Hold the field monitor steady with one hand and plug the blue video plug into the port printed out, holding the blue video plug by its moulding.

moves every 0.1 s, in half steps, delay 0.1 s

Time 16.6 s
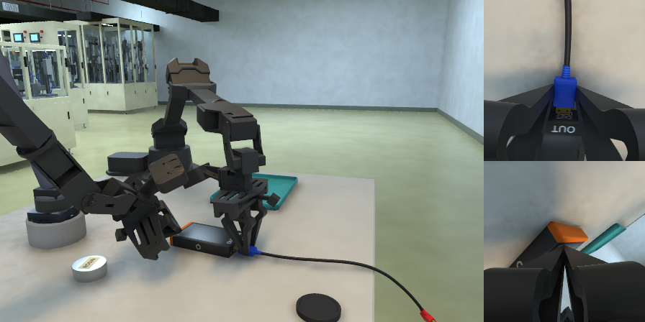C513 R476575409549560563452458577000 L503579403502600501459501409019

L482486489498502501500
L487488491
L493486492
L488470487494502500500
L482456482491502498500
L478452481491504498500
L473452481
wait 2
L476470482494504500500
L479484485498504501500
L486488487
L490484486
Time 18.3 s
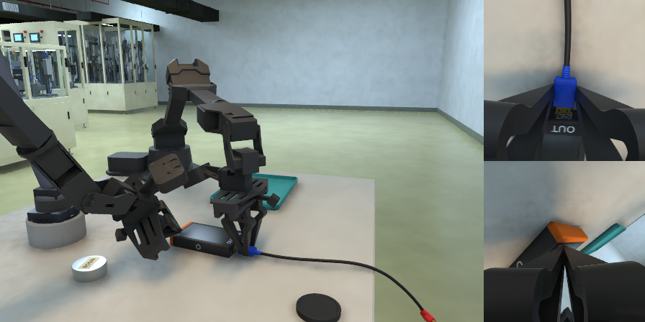C513 R476575409549560563452458577000 L503579403502600501459502409019

hold
hold
hold
hold
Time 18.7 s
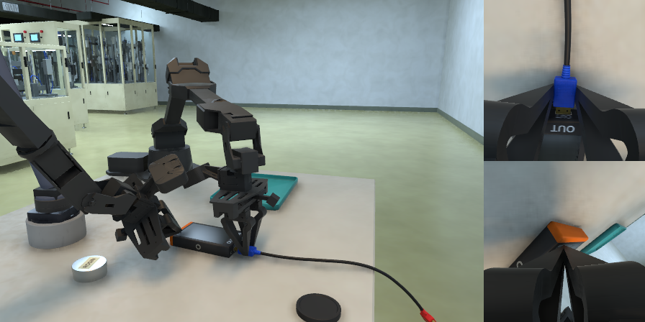C513 R476575409549560563452458577000 L503579403502600501459501409019

R488576458479502513500 L456456478492508500500
R499576452481504512500 L438456474492510502500
R511574445481508512500 L419458472493512504500
R521572437481510512500 L401460469493516504500
R532572430481514512500 L383462463493518506500
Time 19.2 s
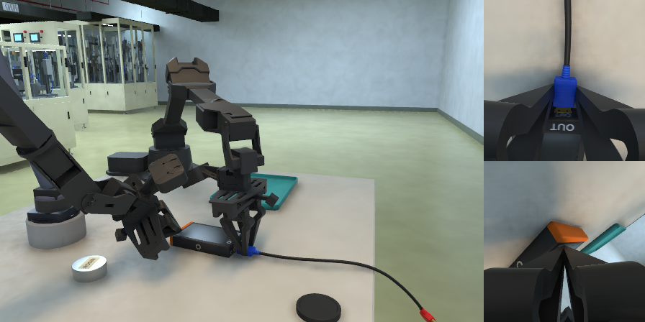C513 R476575409549560563452458577000 L503579403502600501459501409019

R542570423482518511500 L365464458494522508500
R552568416482520511500 L348466457495524510500
R556568413482522511500 L333466455495528510500
R543568421 L344466458
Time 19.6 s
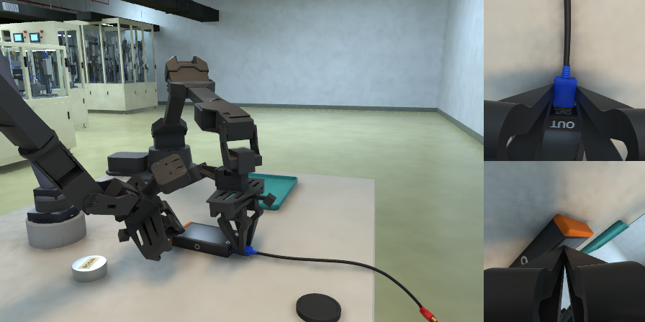C513 R479575407551559562454458578000 L500579403501600501459501409019

R535568427 L364466463494520508500
R501570448481506514500 L410472470495512504500
R474572468481498514500 L456478479494504502500
R451574481479490514500 L499476488495498497500
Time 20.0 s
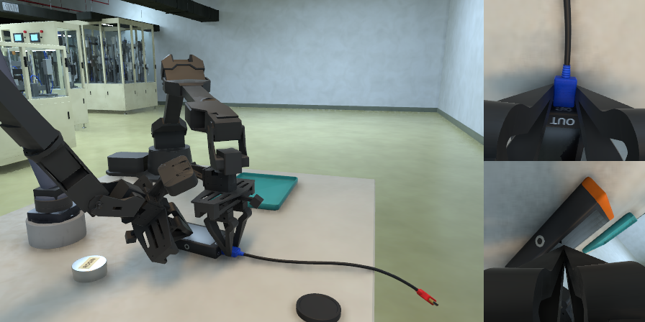C513 R482575405553559561457458579000 L496579403500600501456501410019

R435574492479486514500 L537476498494492493500
R432574495 L557478504494490493500
R430574497479484514500 L573480508493488492500
L576480509493486492500
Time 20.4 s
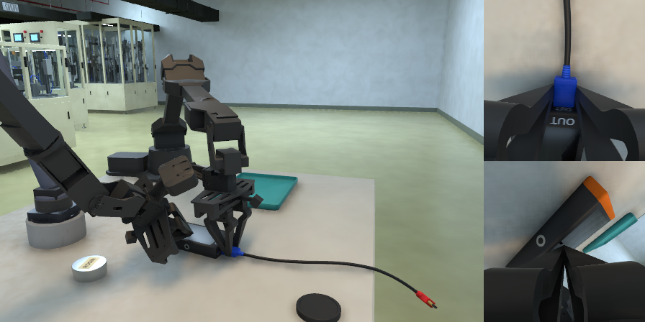C513 R481575405553560561456458579000 L496579402500600501456501410019

R430574497479484514500 L574480510
L560476505494488493500
R432574495 L546474501492490494500
L544474500492492494500
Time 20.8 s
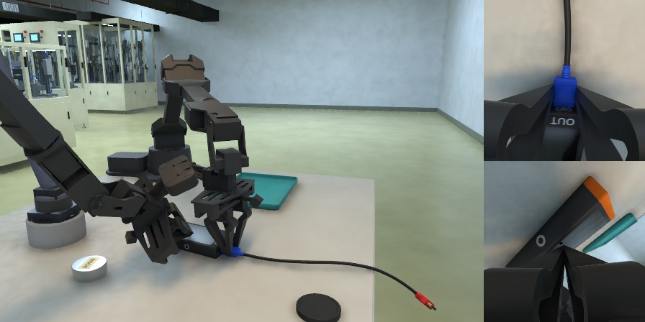C513 R481575405553560561456458579000 L496579402500600501456501410019

R432574495479486514500
hold
hold
hold
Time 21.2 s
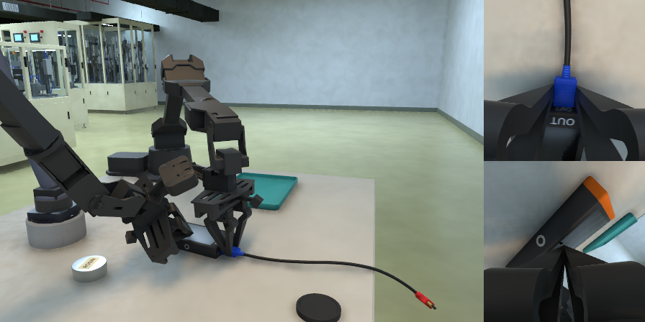C513 R481575405553560561456458579000 L496579402500600502456501410019

R451574483479492514500 L515484495495500497500
R467574472479496514500 L487492491498508501500
R476574467479498514500 L468494489499512504500
R482574461481500514500 L449496484500514506500
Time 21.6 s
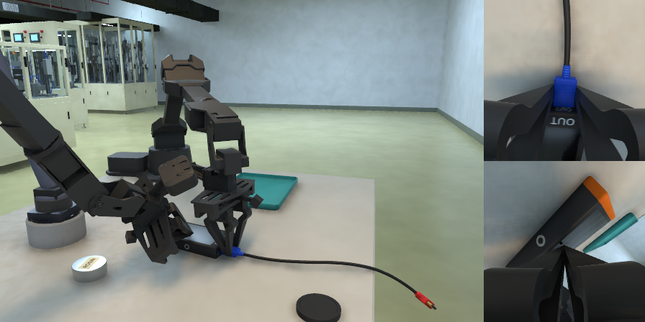C513 R481575405553560560456458580000 L496579402500600502455501411019

R490574457481502514500 L432498480500514506500
R497574453481504514500 L416498477500514508500
R499574452 L414498475
L418496476
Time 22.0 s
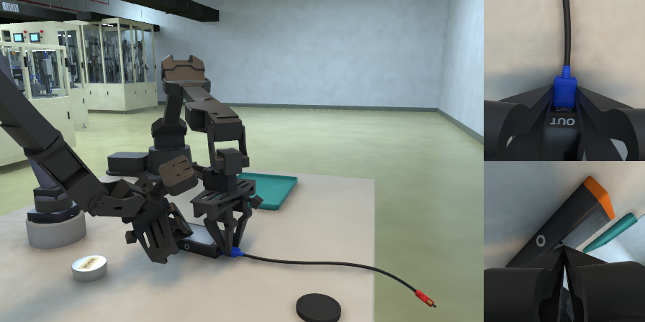C513 R482575405553560561456458579000 L496579403500600502453501412019

R490576457481502514500 L439488478497510505500
R481576462481500514500 L465480481496506501500
R475578466 L483476484496504499500
R472578469479498514500 L499474488493500498500
L501474489
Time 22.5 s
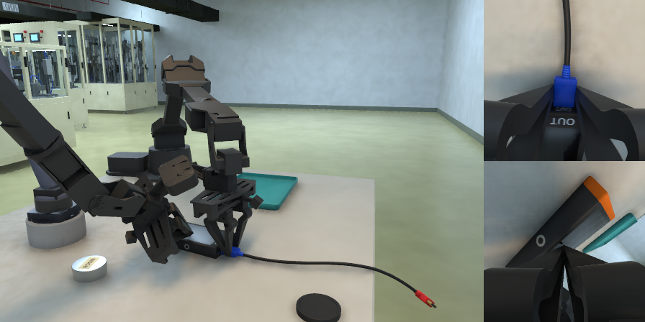C513 R482575405553560561456458579000 L496579402500600502453502412019

hold
hold
R470588461478498517500 L480484489496504501500
R472596454475498520500 L459494487499508504500
R478602446475502520500 L434498482500512506500
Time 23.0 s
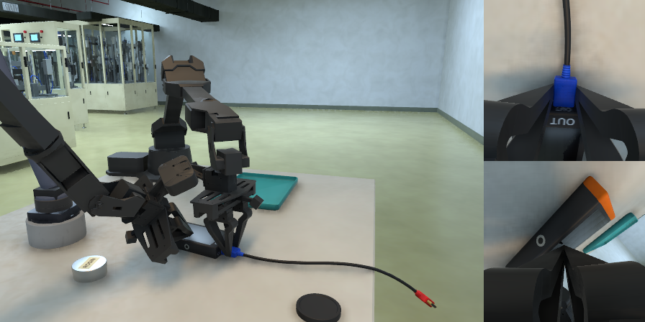C513 R482575405553560560456458580000 L496579402500600502453502412019

R485606436473504521500 L410500478501516510500
R504482507503500497510 L502476493495500497500
R504482505503500497505
hold
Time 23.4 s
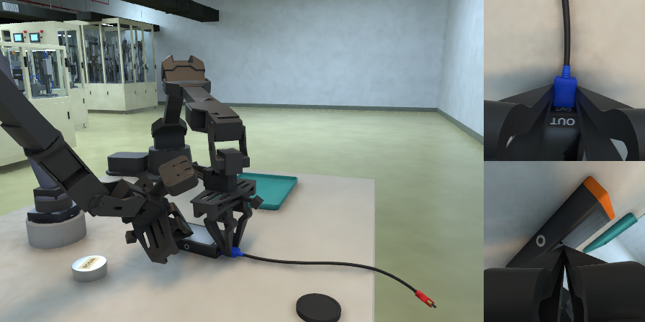C513 R481575406552560561456458579000 L496579402499600502453501412019

R508486500
L502476493
R503478503503500497500
R499466504503498495500
R491456505499492488500
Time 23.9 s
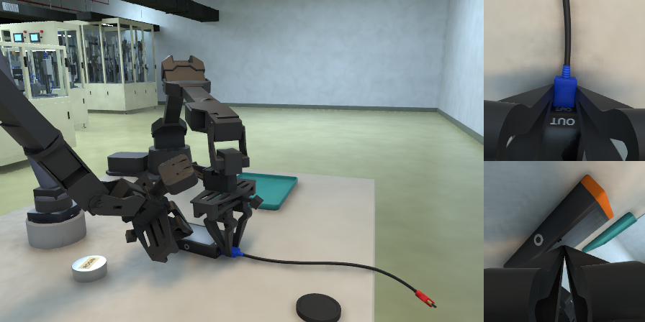C513 R481575406553559561456458579000 L496579402500600502453502412019

R480448510491482478500
R465450516482472468500
R456458519476464459500
R451474518471462458500
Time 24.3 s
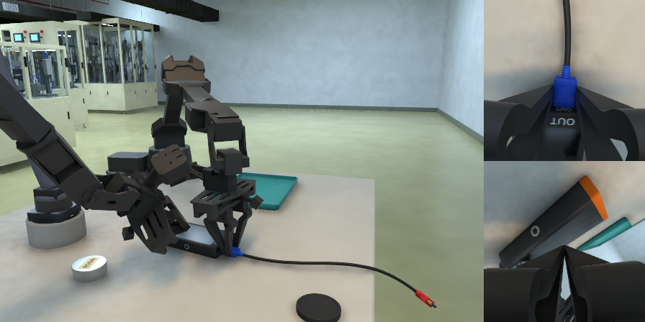C513 R479572406553559561446468578000 L496579402500600502453502412019

R455492515470466463500
R467500516476474469500
R484498517487482479500
R496498516
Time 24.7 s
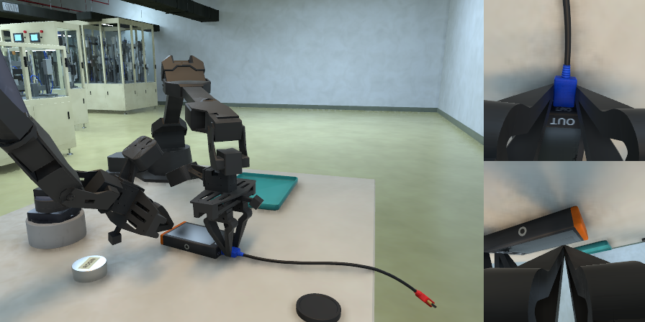C513 R472572408553559561426496567000 L496579402500600502453502412019

R503496512500496494500
hold
hold
hold
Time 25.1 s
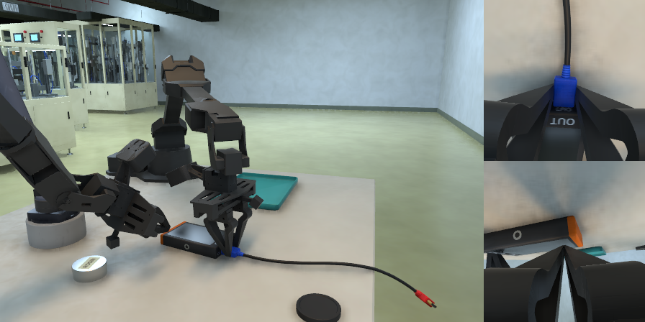C513 R470574409553559561424501564000 L496579402500600502453502412019

R504490513
R502496514505500496500
R496516507502500499500
R489536497497500503500
R482552487490498507500
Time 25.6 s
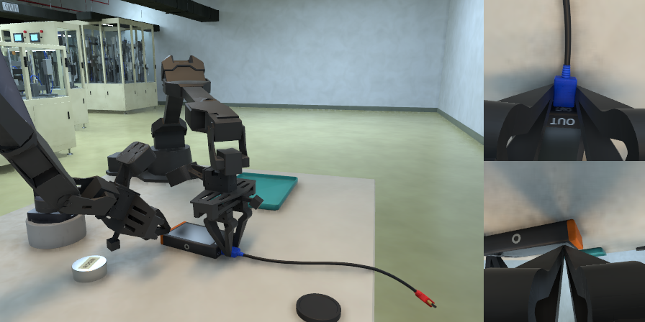C513 R471575409553559561424501565000 L496579402500600502453502412019

R478568473485500513500 L498474492
R484572465483502513500 L475470486494504500500
R494572458483504513500 L448464480494508502500
R509570452483508513500 L422464477495512504500
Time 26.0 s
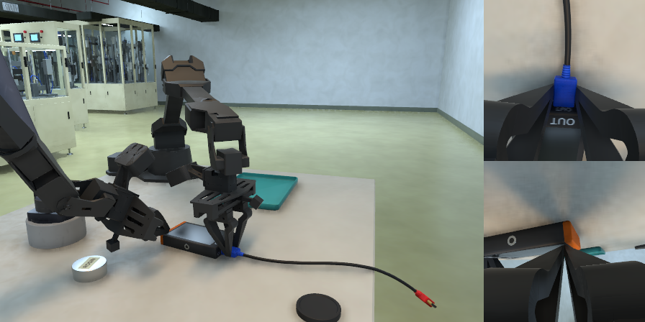C513 R470575410553558562424501565000 L496579402500600502453502412019

R521570444483512513500 L396466472496516507500
R524570441483514513500 L372468469496520509500
R521568444483512513500 L359468466496524509500
R507568452483508513500 L374468468
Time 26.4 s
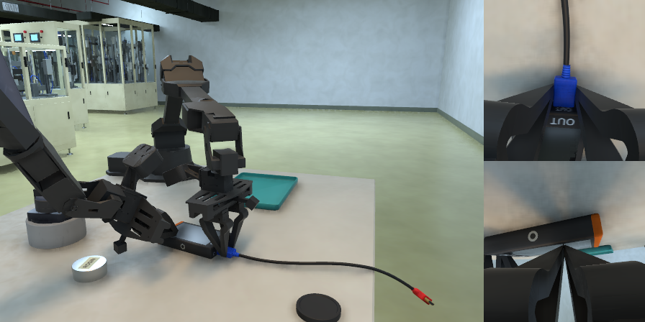C513 R475575407556557559427501568000 L493579402499600503452502413019

R493570460 L403470474
R464570477483496513500 L454474484495504504500
R441570492484490515500 L502478493494496500500
R425570501484486515500 L540478501493490496500
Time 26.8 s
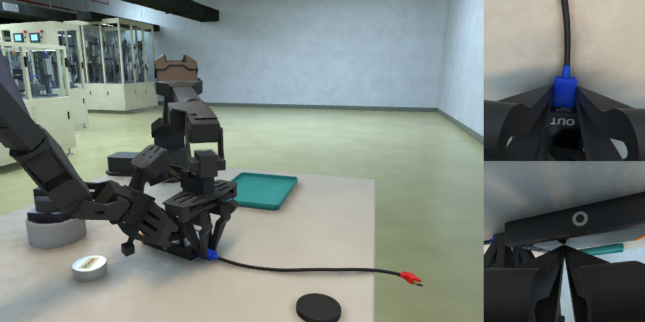C513 R479575405558557557429501571000 L486579401497600503447502415019

R423570502484484515500 L576476509492484494500
R442562494483488513500 L594478514491482492500
R461554487484492511500 L608480518493480492500
R473552481 L611480522
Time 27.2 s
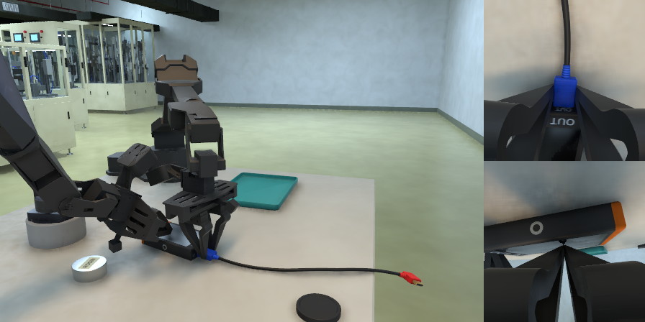C513 R471575409554557562424501565000 L486579400497600503447501415019

L598480521
R481552478487500512500 L572478512
R485552477 L547474505494494493500
L540474503
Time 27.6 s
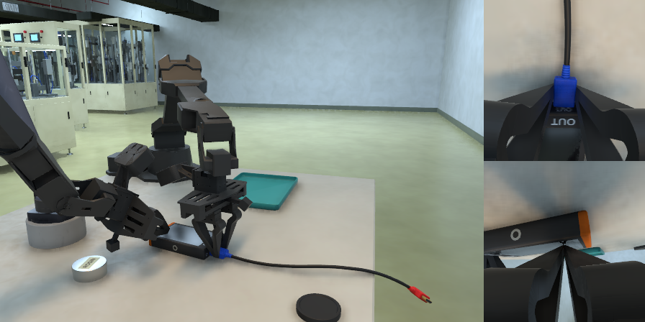C513 R470575410553558562423502564000 L491579401498600502451501413019

hold
hold
hold
hold
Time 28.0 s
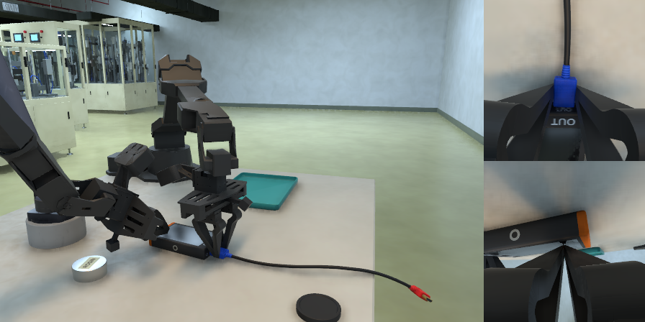C513 R470575410553558562423501564000 L491579401498600502451501413019

hold
hold
hold
hold
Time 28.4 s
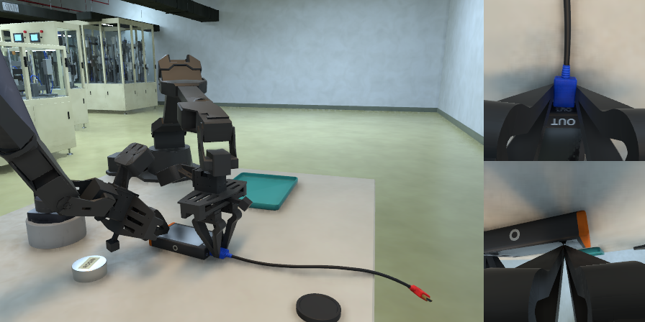C513 R470575410553558562423501564000 L491579401498600502451501413019

hold
R487544479488500510500
R489534484492500509500
R493510492497500505500
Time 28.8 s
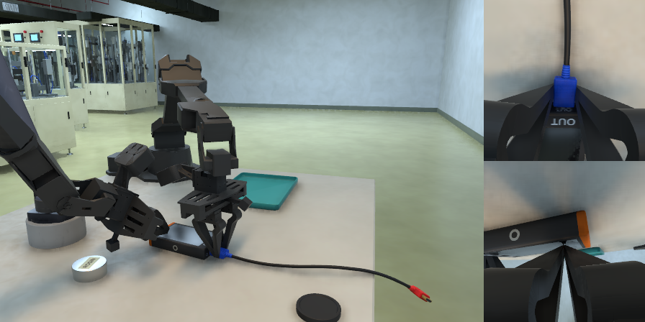C513 R470575410553558562423501564000 L491579401498600502451501413019

R498486499501500502500
R500474500504500499500
R502464501505500496500
R502452499
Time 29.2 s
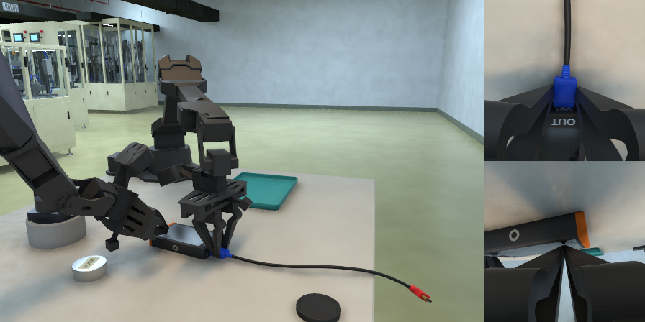C513 R470575410552559562423501564000 L492579401499600502451501413019

R499442496508500493515 L530474502494496495517
R491434482507500496500 L525474499
R482432466508500498527
R472426454506500498500
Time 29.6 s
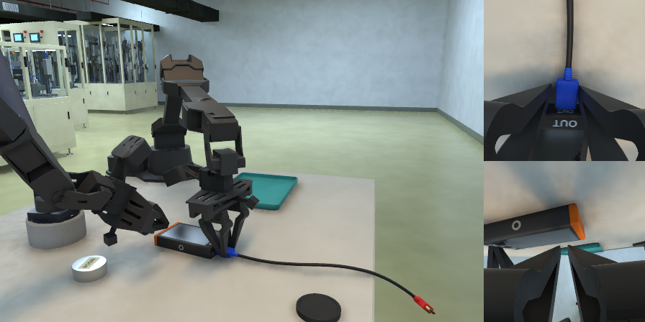C513 R469571408553557562423501564012 L495579402500600502453502412030

R466428449506500498516
R468434455
R472446462 L504470491
R483460476 L507450490491500498500
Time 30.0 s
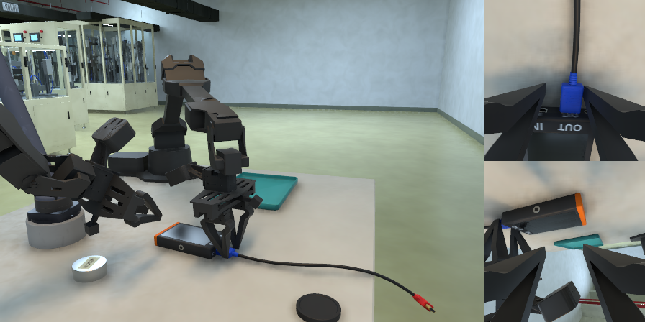C513 R465562400553557563423502564037 L496579403500600502454502411036

L511430486491500496500
R495478497 L513424488493500498500
L516422489496500499500
L519412488
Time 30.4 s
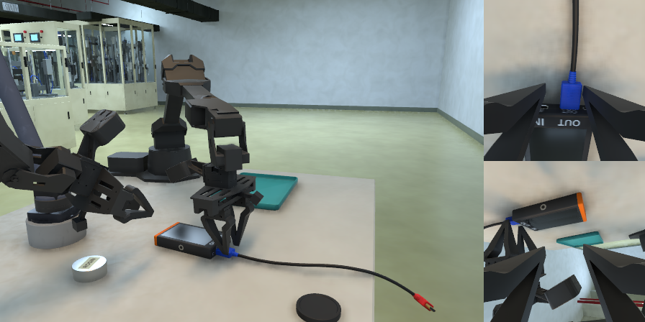C513 R463560397553557563423501564037 L496576403499600503454502411036

L521404487498500499500
L519410488
L516420491
L512438492
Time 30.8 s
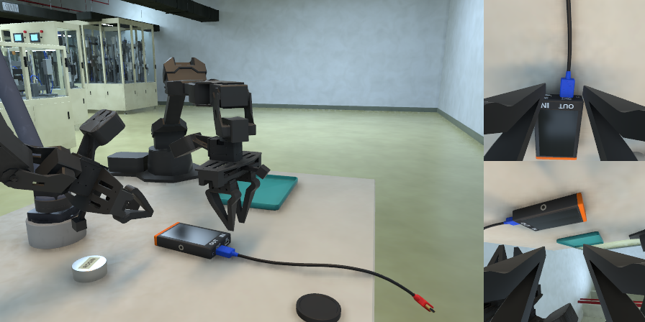C513 R463560397553557563423501564037 L499565401499600503453503412036

hold
hold
hold
L507474496
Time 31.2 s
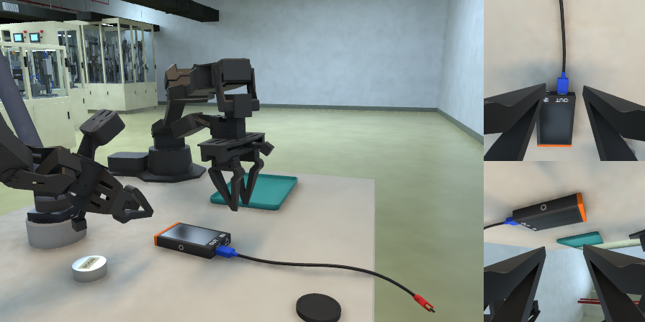C513 R463560397553557563423501564037 L499560401499600504453503412036

hold
hold
hold
hold
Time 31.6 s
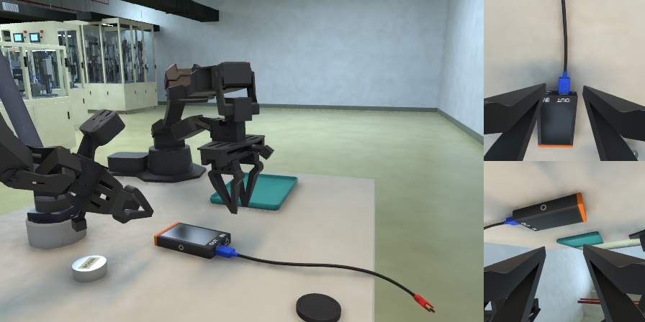C513 R463560397553557563423501564037 L500559400499600503453502412036

hold
hold
hold
hold
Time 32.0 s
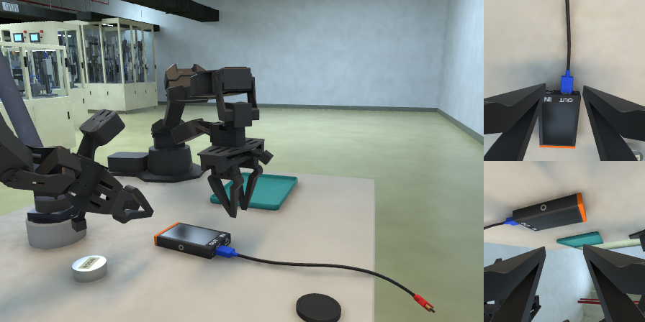C513 R463560397553557563423501564037 L500559400499600504453503412036

hold
hold
hold
hold
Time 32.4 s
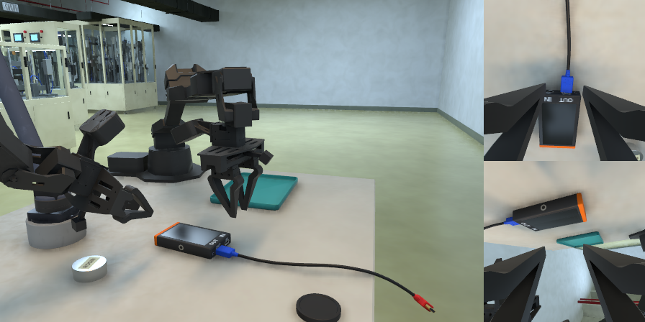C513 R463560397553557563423501564037 L500560400499600504453503412036

done
